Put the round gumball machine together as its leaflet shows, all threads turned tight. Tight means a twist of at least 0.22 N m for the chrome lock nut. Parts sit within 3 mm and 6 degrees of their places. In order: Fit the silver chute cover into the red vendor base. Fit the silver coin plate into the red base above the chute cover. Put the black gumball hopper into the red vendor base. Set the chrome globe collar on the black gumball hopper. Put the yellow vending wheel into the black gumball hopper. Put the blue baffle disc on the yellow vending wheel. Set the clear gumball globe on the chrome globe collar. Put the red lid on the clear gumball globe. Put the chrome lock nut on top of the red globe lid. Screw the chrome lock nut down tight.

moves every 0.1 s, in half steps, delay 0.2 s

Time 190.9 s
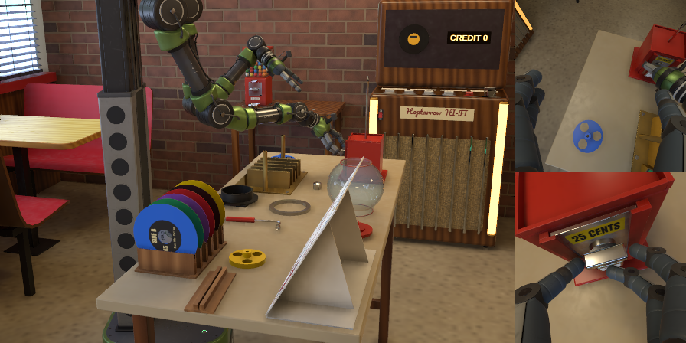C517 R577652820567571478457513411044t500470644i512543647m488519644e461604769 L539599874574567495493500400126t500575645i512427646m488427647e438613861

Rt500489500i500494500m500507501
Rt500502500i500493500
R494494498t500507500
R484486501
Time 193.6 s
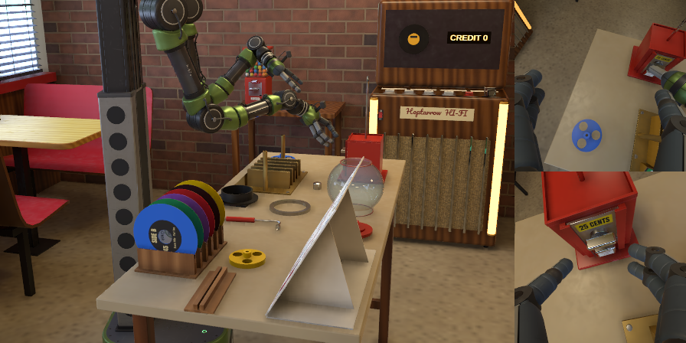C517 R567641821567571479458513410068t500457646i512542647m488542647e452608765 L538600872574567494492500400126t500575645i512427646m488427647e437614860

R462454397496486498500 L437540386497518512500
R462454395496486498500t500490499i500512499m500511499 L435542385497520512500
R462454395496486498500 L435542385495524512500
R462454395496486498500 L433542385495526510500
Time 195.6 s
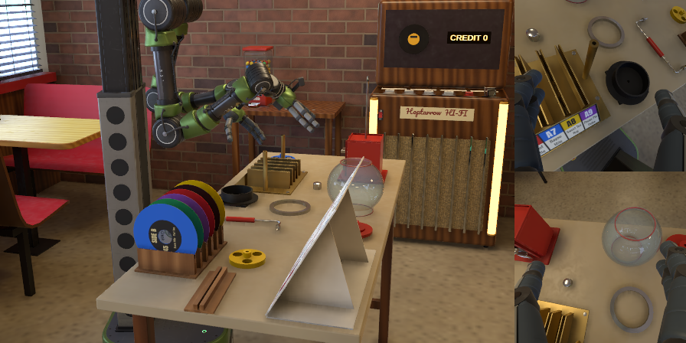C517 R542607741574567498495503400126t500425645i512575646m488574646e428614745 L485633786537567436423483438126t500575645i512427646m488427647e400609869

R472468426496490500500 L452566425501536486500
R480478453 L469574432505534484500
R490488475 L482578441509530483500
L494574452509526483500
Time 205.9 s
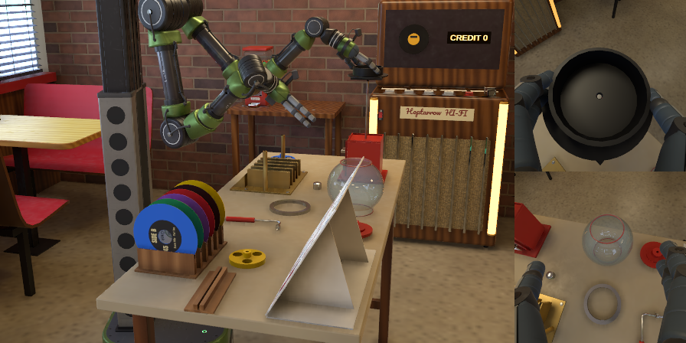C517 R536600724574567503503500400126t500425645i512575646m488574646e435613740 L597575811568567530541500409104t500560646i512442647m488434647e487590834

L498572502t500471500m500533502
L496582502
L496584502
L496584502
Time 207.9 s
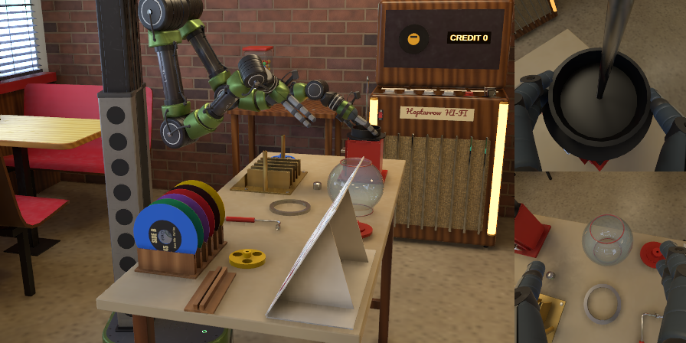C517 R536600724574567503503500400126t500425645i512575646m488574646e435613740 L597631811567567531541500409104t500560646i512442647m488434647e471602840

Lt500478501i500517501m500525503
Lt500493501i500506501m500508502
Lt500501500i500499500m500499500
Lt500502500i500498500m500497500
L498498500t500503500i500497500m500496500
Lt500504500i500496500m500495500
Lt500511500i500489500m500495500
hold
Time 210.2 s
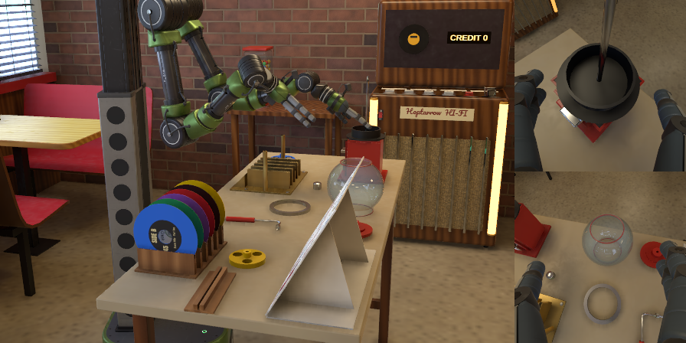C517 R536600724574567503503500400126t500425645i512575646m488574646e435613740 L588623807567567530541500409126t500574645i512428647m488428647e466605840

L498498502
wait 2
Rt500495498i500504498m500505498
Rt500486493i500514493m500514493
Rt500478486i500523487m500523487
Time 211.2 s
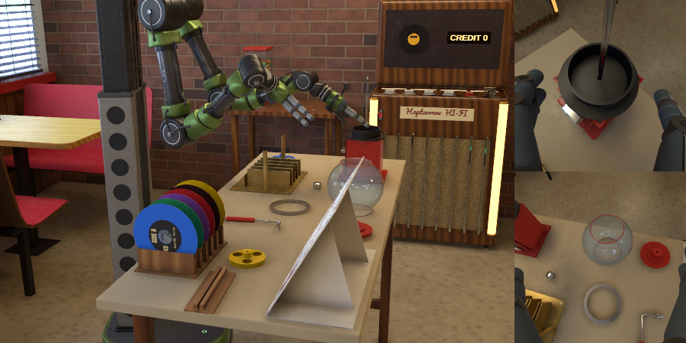C517 R536600724574567503503500400126t500402631i512597634m488597633e435613740 L587622807567567531541500409126t500574645i512428647m488428647e465605840

hold
R490516503498498500500t500504503i500496503m500495503 L487496517500506500500
R482536503t500513509i500487508m500487509 L479492536500512500500
R472560504498496498500m500487509 L468490555500518500500
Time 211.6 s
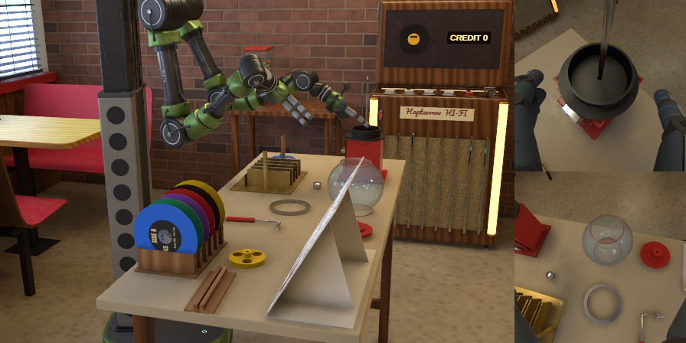C517 R536600724574567503503500400126t500397627i512602629m488602629e435613740 L587622807567567530541500409126t500574645i512428647m488428647e465605840

R466572505498494498500t500511508i500489507m500488508 L461488567500522500500
R462580505498494498500t500504502i500497501m500498501 L457488571500524500500
R462584505496494500500t500509505i500493504m500493503 L455488574500526500500
R462586505496494500500t500504503i500495503m500496502 L455488574500526498500
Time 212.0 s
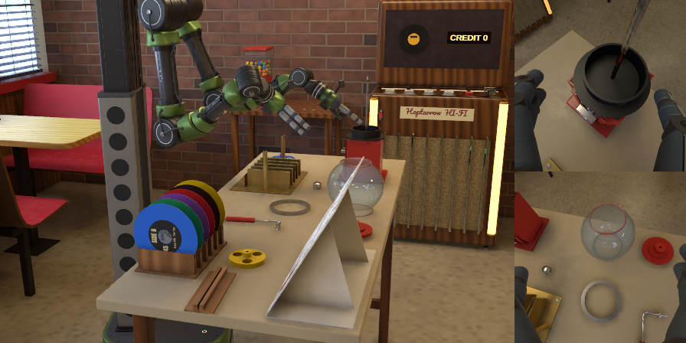C517 R532608724575566504505499400126t500410636i512589637m488588638e429614744 L582621814570568524532500405126t500574645i512428647m488428647e461608844

R464586505496492500500t500508504i500493503m500491504 L455488574500526498500
R462586505498492500500t500516507i500487506m500485507 L457486573500526498500
R462586505498492498500t500499499i500500501m500501500 L457486573500524500500
R462586503498494498500t500504502i500496502m500498501 L457486573500524500500
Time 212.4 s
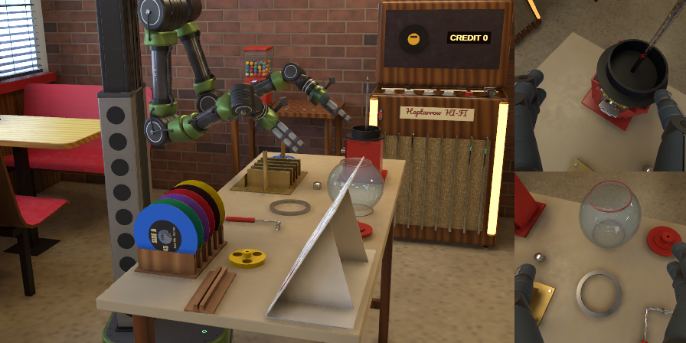C517 R527622725575566505509498400126t500418641i512582641m488582641e421614749 L576619825573567514519500402126t500574645i512428647m488428647e453611850

R462586503498494498500t500491496i500506498m500508497 L455488574500524500500
R462586503496494500500 L455488574500526500500
R462586505496494500500 L455488574500526500500
R462584505496492500500i500502499 L455488574500526500500
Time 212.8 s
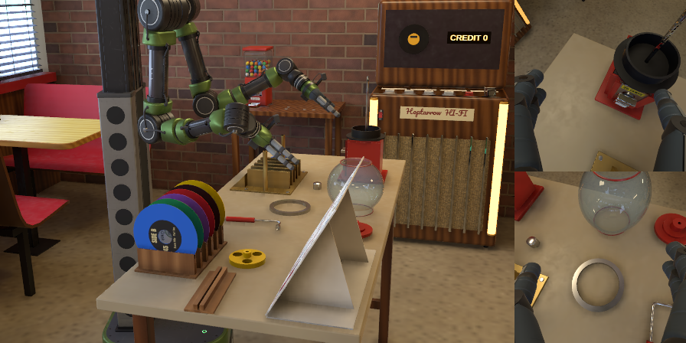C517 R521635725575566507513497401126t500419641i512581642m488581642e415613754 L569617836574567504505500400126t500574645i512428647m488428647e447612855

R462586505 L457488571500524500500
R462586503498494500500 L461488567500522500500
R464584503498494500500 L466490557500520500500
R466576503498494500500 L477494540
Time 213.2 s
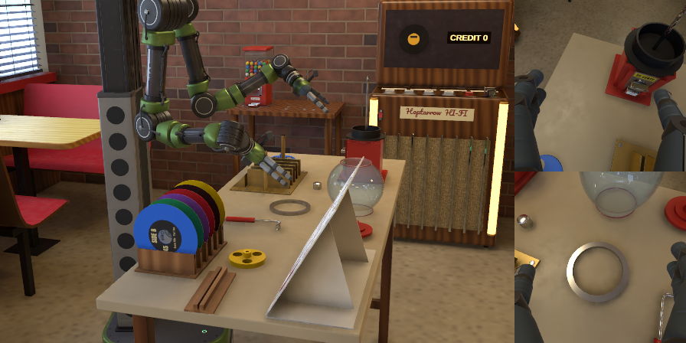C517 R516649725575566509517495402126t500416640i512584641m488584641e411612758 L562615847574567494492500400126t500574645i512428647m488428647e444613858

R470564502498494500500 L486496521
R480544501
hold
R494510500
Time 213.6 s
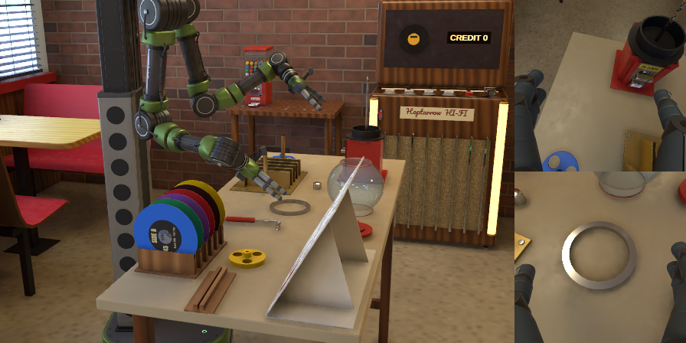C517 R511660726575566511520494402126t500415640i512584641m488584641e410612760 L559615853574567488484500401126t500574645i512428647m488428647e444613859

hold
hold
hold
hold
L498498500
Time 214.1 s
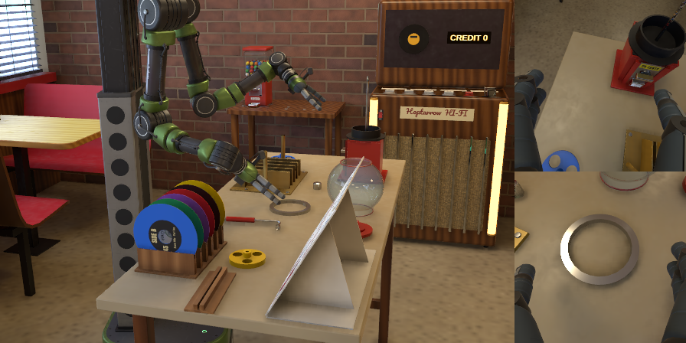C517 R510663726574566511520494402126t500415640i512584641m488584641e410611761 L559614853573567488484500401126t500574645i512428647m488428647e444613859

hold
R498498498
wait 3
R512508501
R524520504
R538532505
R545538507
R547540507
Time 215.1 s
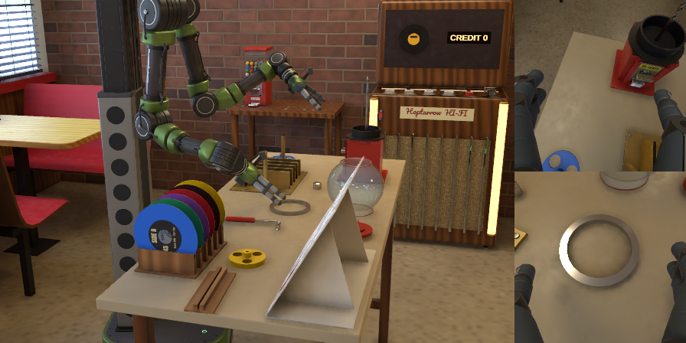C517 R512664726574566511520494402126t500415640i512584641m488584641e411612759 L559614853573567488484500401126t500574645i512428647m488428647e444613859

R545538507
R539534507
R535528505
R522520504
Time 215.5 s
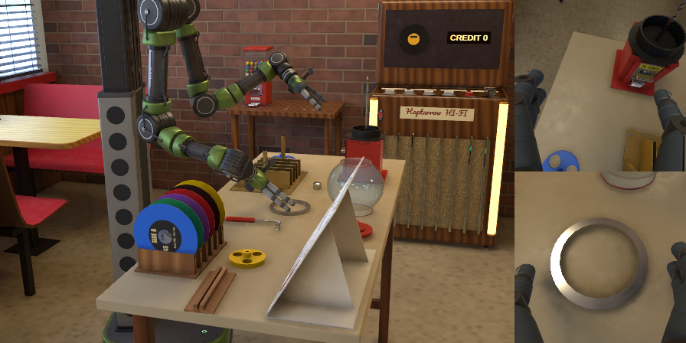C517 R519670727574566511520494402126t500415640i512584641m488584641e414613755 L559614853573567488484500401126t500574645i512428647m488428647e444613859

hold
hold
hold
hold
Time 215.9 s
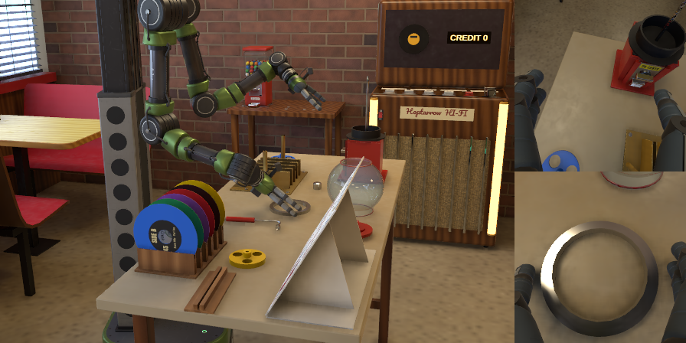C517 R523674728574566511520494402126t500415640i512584641m488584641e417613752 L559614853573567488484500401126t500574645i512428647m488428647e444613859

Rt500513505m500494504
Rt500514506m500489505
Rt500513505m500489505
Rt500516505
Rt500516505m500494502
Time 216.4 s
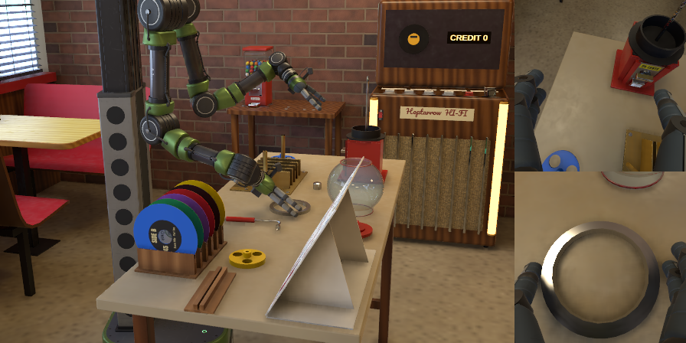C517 R523674728574566511520494402126t500424643i512584641m488577645e417613752 L559614853573567488484500401126t500574645i512428647m488428647e444613859

Rt500518505m500494502
R500502498498500498500t500517504m500493502
hold
Rt500514503m500490503
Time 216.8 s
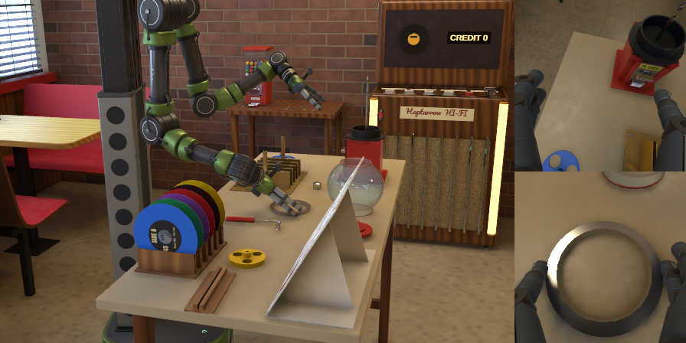C517 R523673728574566512521495402126t500430646i512584641m488577645e417613752 L559614853573567488484500401126t500574645i512428647m488428647e444613859

Rm500488504
hold
hold
R500482496
R500462498
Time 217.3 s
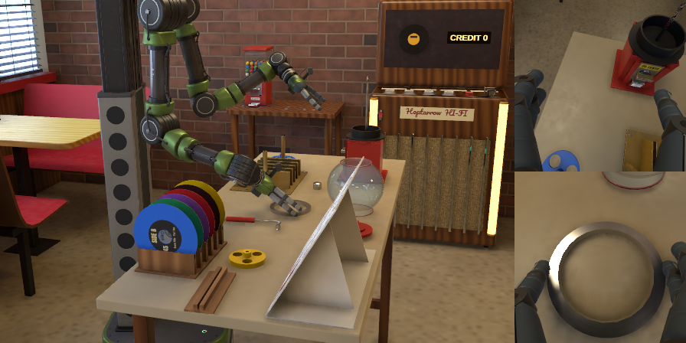C517 R523673728575565513521495402126t500432646i512584641m488578644e417613752 L559614853573567488484500401126t500574645i512428647m488428647e444613859

R504432506
R509412517m500486505
R521396535498498500500t500512502m500485505
R532388552
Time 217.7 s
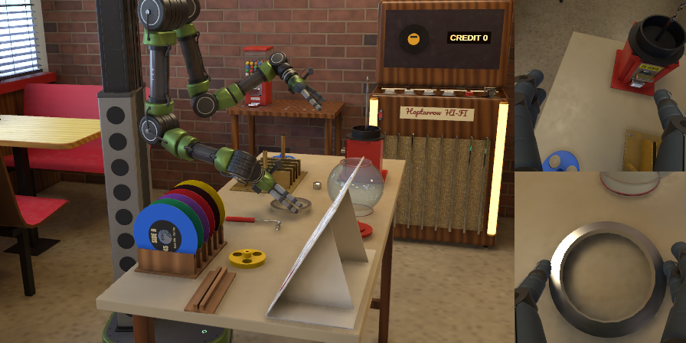C517 R524669728575566512520494402126t500434646i512584641m488579643e416613752 L559614853573567488484500401126t500574645i512428647m488428647e444613859

R543382563498496500500t500512502
R547378571498496500500t500512502m500483506
R550376573498496500500
R552376574
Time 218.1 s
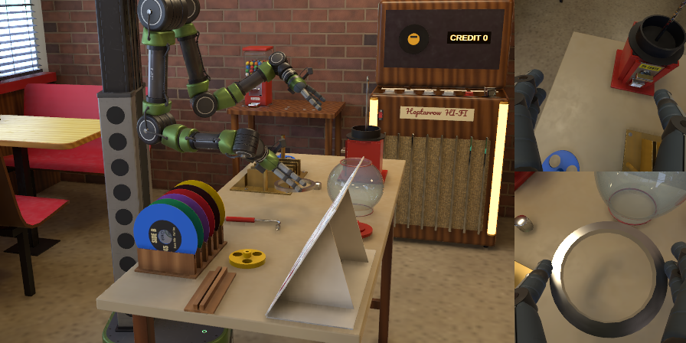C517 R528653734574566511521493403126t500435646i512584641m488580643e414613752 L559614853573567488484500401126t500574645i512428647m488428647e444613859

R552376576500496500500
R554376576500496500500
R554378578
R556380578500496500500
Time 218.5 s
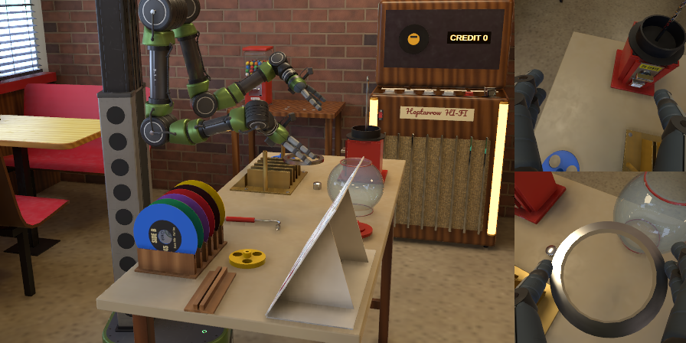C517 R536634746574567512523492403126t500436646i512584641m488580643e419614748 L559614853573567488484500401126t500574645i512428647m488428647e444613859

R558382578
R560382578
R560384580502498498500
R562386580502498498500
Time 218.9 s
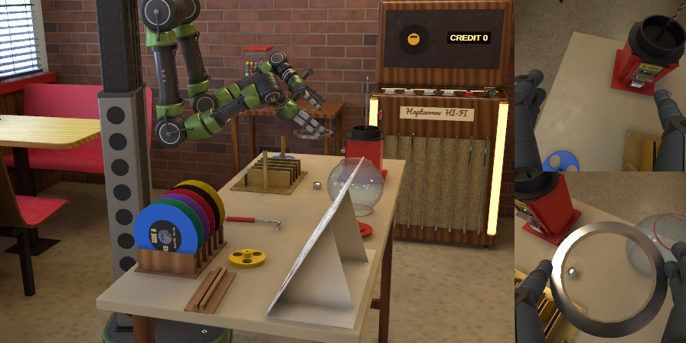C517 R545616758573567513524492403126t500436646i512584641m488580643e431614745 L559614853573567488484500401126t500574645i512428647m488428647e444613859

R564392579502496498500
R564396579502496498500
R566400577504496498500
R566406577
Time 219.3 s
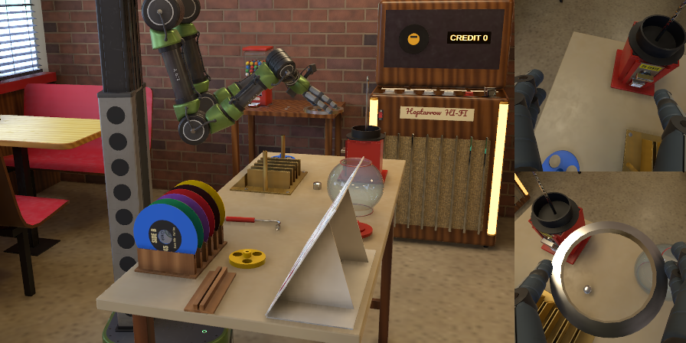C517 R555599770573567514525492404126t500436646i512584641m488580643e449611746 L559614853573567488484500401126t500574645i512428647m488428647e444613859

R566412575504498498500
R566418575504496496500
R568426575504496496500
R570436575504494496500
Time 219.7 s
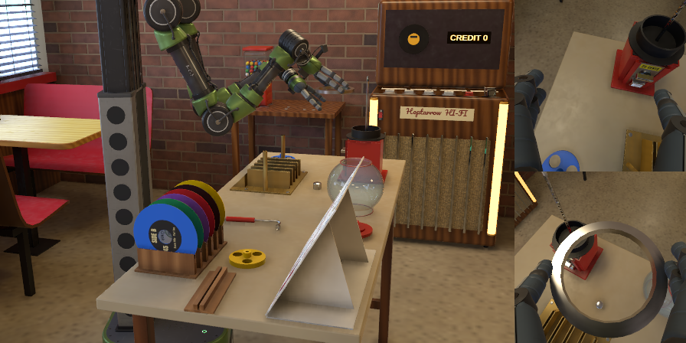C517 R565584783573566516527493404126t500436646i512584641m488580643e466605750 L559614853573567488484500401126t500574645i512428647m488428647e444613859

R572448573504494498500
R573458571504494498500
R575472569502492498500
R577482568502492500500
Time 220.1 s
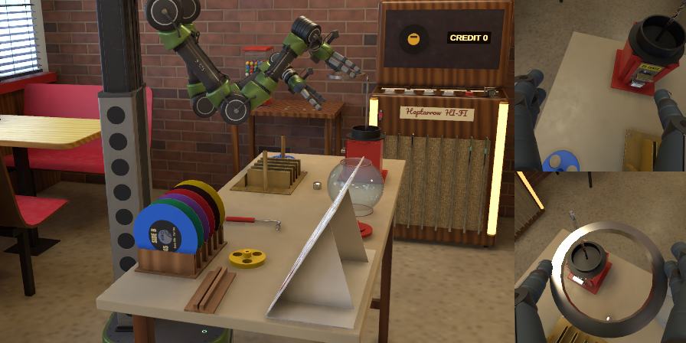C517 R576574795574565519529494405126t500436646i512584641m488580643e479597756 L559614853573567488484500401126t500574645i512428647m488428647e444613859

R579496566500490500500
R577508562498490500500
R562536550498490500500
R545564535
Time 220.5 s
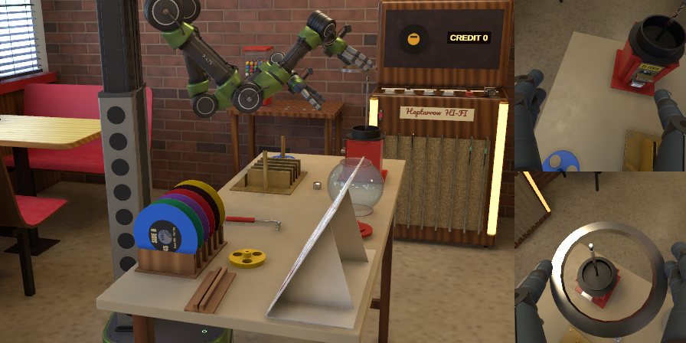C517 R589571806573565522533495406126t500436646i512584641m488580643e489589761 L559614853573567488484500401126t500574645i512428647m488428647e444613859

R523592518
R511610507
R502620500
R498624498
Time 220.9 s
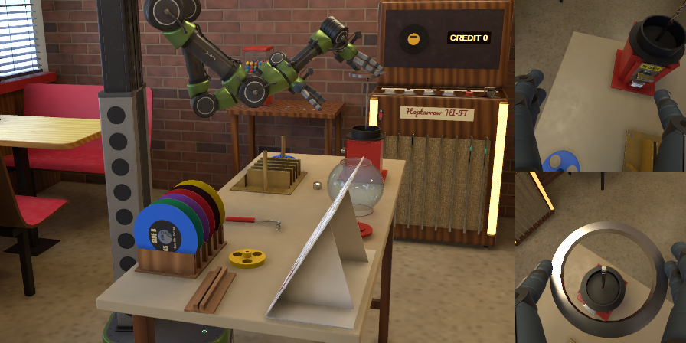C517 R597579813572565525537495407126t500436646i512584641m488580643e492585763 L559615853573567488484500401126t500574645i512428647m488428647e444613859

R496626498
R496626498
R496626498
R496622498
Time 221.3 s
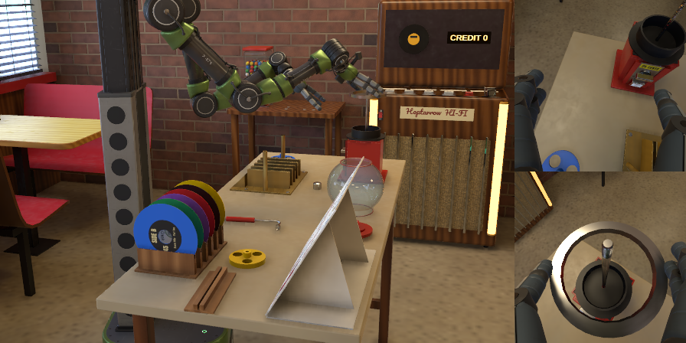C517 R598598813572565525537495407126t500436646i512584641m488580643e486591762 L559614853573567488484500401126t500574645i512428647m488428647e444613859

R496608498
R496586498
R496556498
hold
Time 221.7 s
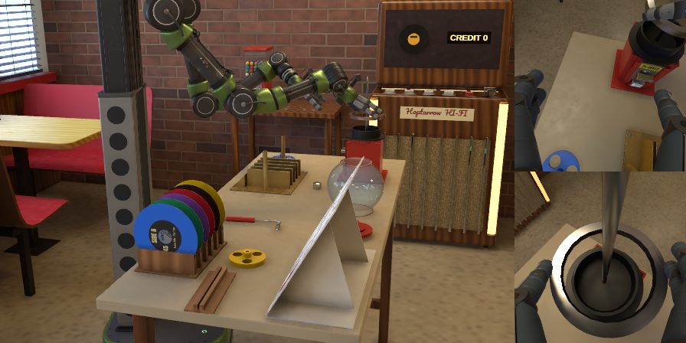C517 R598617813572565525537495407126t500436646i512584641m488580643e482594761 L559614853573567488484500401126t500574645i512428647m488428647e444613859

R498510498
hold
hold
hold
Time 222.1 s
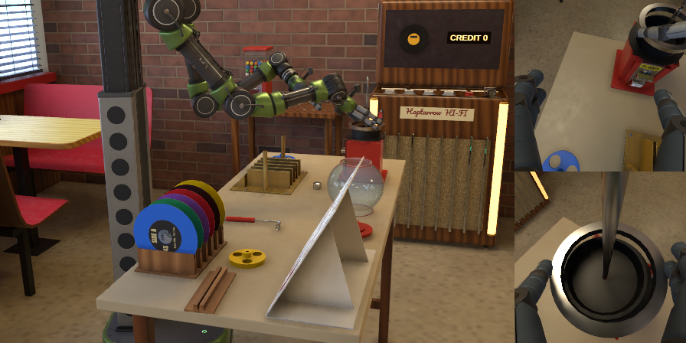C517 R598624813572565525537495407126t500436646i512584641m488580643e481595760 L559614853573567488484500401126t500574645i512428647m488428647e444613859

hold
hold
R496496498
hold
R496496498
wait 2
R498496502498500502500
R496498506
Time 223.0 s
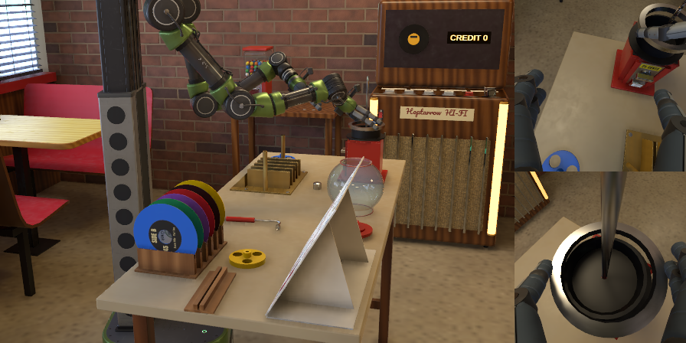C517 R598624813572565525537495407126t500436646i512584641m488580643e481595760 L559614853573567488484500401126t500574645i512428647m488428647e444613859

R496500506
R496502504
R498506500
R498508498
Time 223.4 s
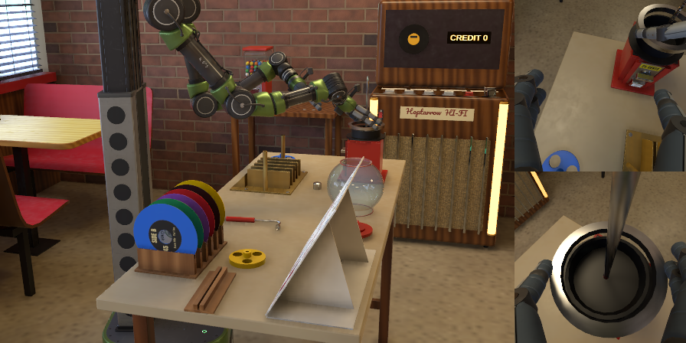C517 R598624814571566525537494407126t500436646i512584641m488580643e481595761 L559614853573567488484500401126t500574645i512428647m488428647e444613859

R498512498
R498512498
hold
hold
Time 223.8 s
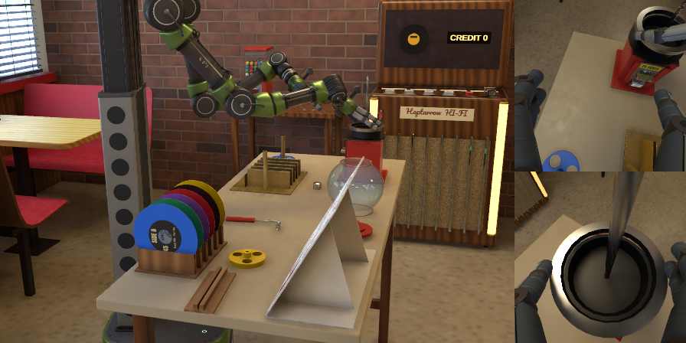C517 R598626814571566524537494407126t500436646i512584641m488580643e481595761 L559614853573567488484500401126t500574645i512428647m488428647e444613859

hold
R496498498
hold
hold
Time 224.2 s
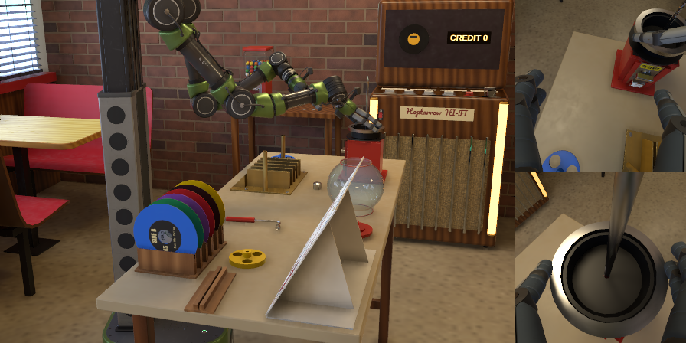C517 R598627814571566524537494407126t500436646i512584641m488580643e481595761 L559614853573567488484500401126t500574645i512428647m488428647e444613859

R498512498
R498526498
R498534498
R498530498
R498518498
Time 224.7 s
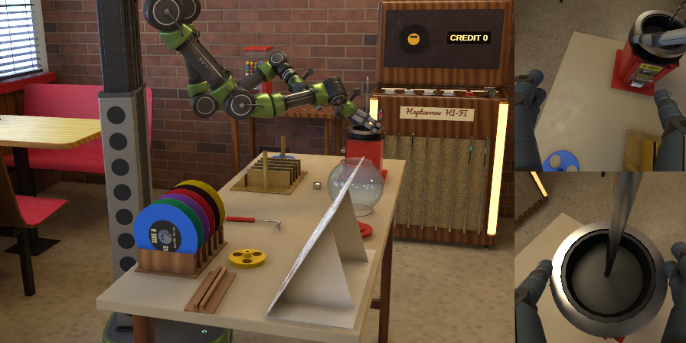C517 R598629814571566525537494407126t500436646i512584641m488580643e481595761 L559614853573567488484500401126t500574645i512428647m488428647e444613859

hold
hold
hold
Rt500509502m500487505
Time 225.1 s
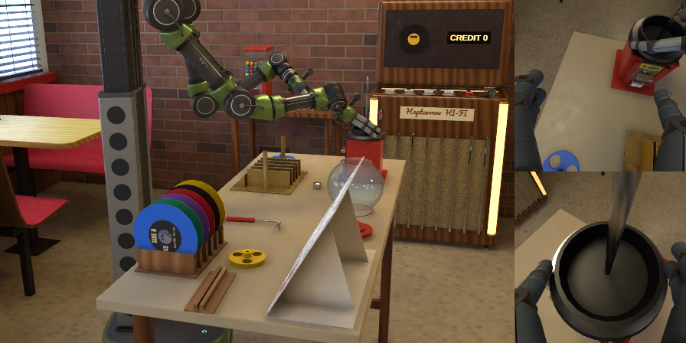C517 R598633814571566524537494407126t500436646i512584641m488580643e481595761 L559614853573567488484500401126t500574645i512428647m488428647e444613859

Rt500503501m500496502
R496496498t500499500i500501499m500501499
R494494498t500498500i500503498m500502498
R486488495t500497500i500504497m500503498
R475478492t500496500i500505496m500504497
R461466487t500483494i500506495m500508495
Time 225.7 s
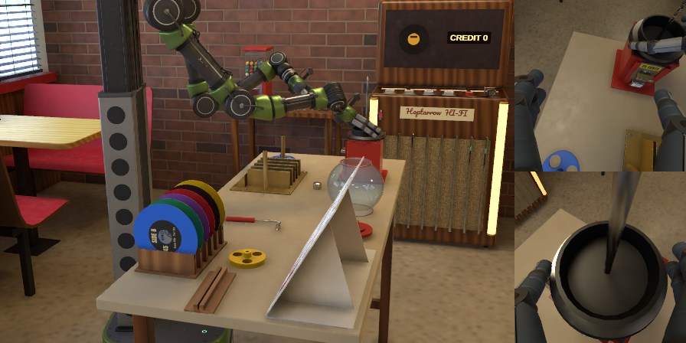C517 R597632814571566524537494407126t500434646i512585640m488582641e481595761 L559614853573567488484500401126t500574645i512428647m488428647e444613859

R451456484t500484494i500503498m500505497
R448452482t500487494i500499501m500501500
R453456483i500495504m500497503
R467470488i500494504m500495503
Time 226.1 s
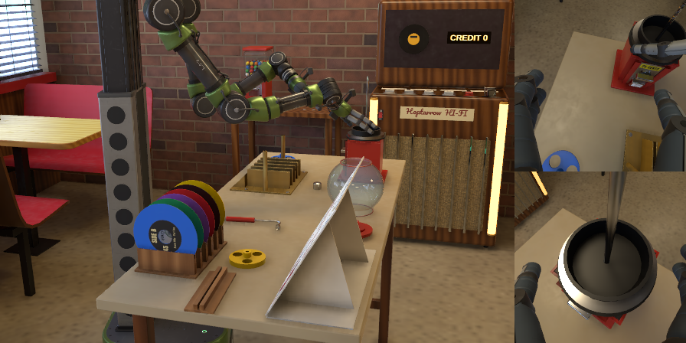C517 R592628812571566524537494407126t500419642i512590636m488588637e476598759 L559614853573567488484500401126t500574645i512428647m488428647e444613859

R481482493i500495503
Rm500498501
hold
R496498498
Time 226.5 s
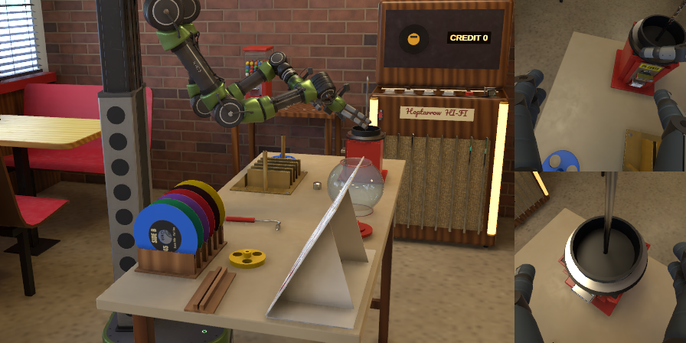C517 R587623810571566524537494407126t500415640i512585640m488584640e472601758 L559614853573567488484500401126t500574645i512428647m488428647e444613859

hold
R496498496t500503502i500498502m500497502
R487494481500504502500t500511506i500490506m500489506
R475492460498508504500i500490506m500489506
R457490429498516506500t500510504i500488505m500489505
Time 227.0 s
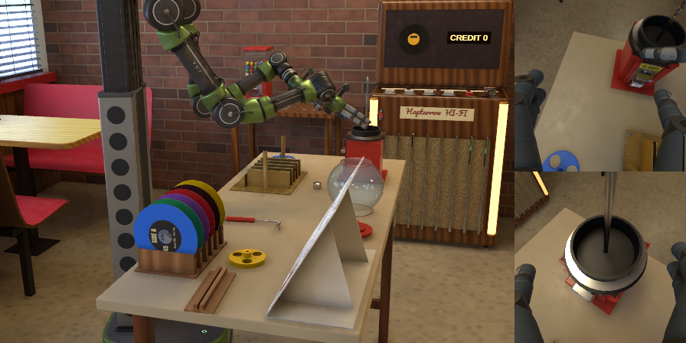C517 R587623810571566524537494407126t500417640i512583641m488583641e472601758 L559614853573567488484500401126t500574645i512428647m488428647e444613859

R441488406498524506500t500510501i500489502m500491502
R429486387501528508500t500513501i500488501m500487501
R425484379501532508500t500512500i500488500m500488500
R422486373501532510500t500511500i500489500m500489500
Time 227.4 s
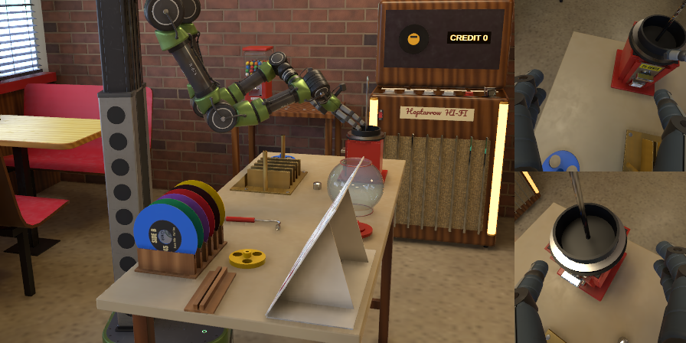C517 R581622799571568518529495405121t500431646i512569647m488569647e466604755 L559614853573567488484500401126t500574645i512428647m488428647e444613859

R422486373499534510500t500511500i500489500m500490500
R422490373499534510500t500511500i500489500m500489500
R424492373497534510500t500511500i500489500m500489500
R424494373497534510500t500511500i500489500m500489500
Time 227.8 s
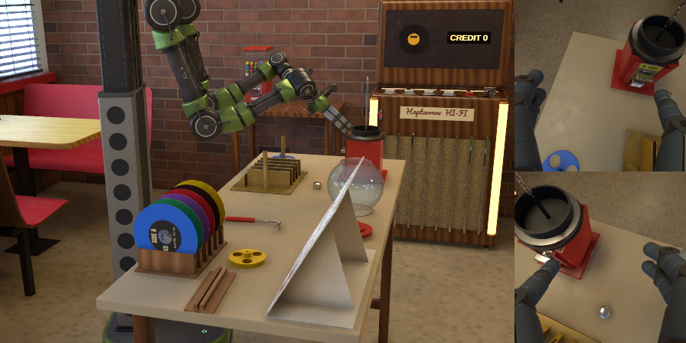C517 R570620780569572506513496401093t500445646i512555647m488555647e454610749 L559614853573567488484500401126t500574645i512428647m488428647e444613859

R424494371497536510500t500511500i500489500m500489500
R426496371495536512500t500511500i500488500m500489500
R426498371495536512500t500512500i500488500m500489500
R428498371495536512500t500512500i500488500m500488500
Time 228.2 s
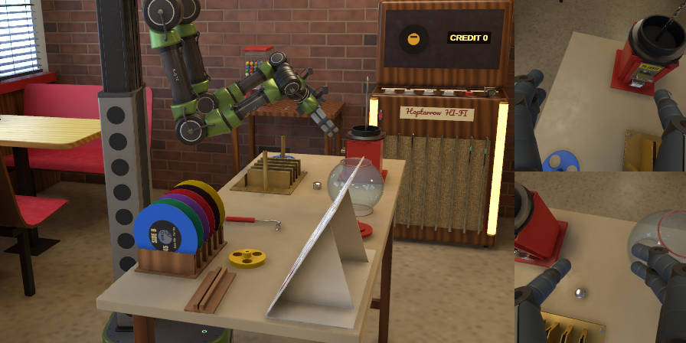C517 R558619759565575493495495400067t500458646i512542647m488542647e444612746 L559614853573567488484500401126t500574645i512428647m488428647e444613859

R430500371493538511500t500511500i500488500m500488500
R430500371493538511500t500505499i500496499m500495499
R432500369491540511500t500503500i500497500m500497500
R432500369491540511500t500505499i500496499m500496499
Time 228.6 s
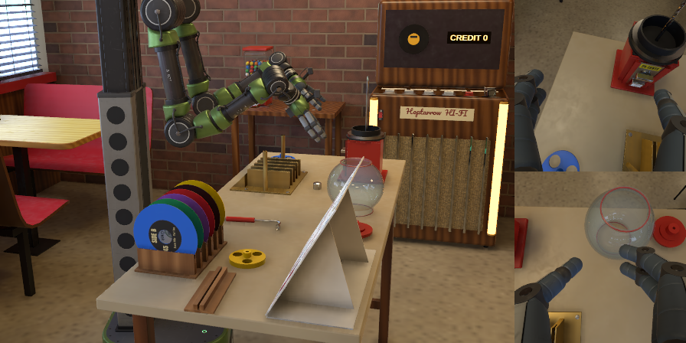C517 R548619739558579479476491403040t500472646i512528647m488529647e436613744 L559614853573567488484500401126t500574645i512428647m488428647e444613859

R434500369491540511500t500512497i500491498m500491498
R434502369491542509500t500503499i500498499m500498499
R436504368489542509500t500497501i500501501m500500501
R436506368489544509500
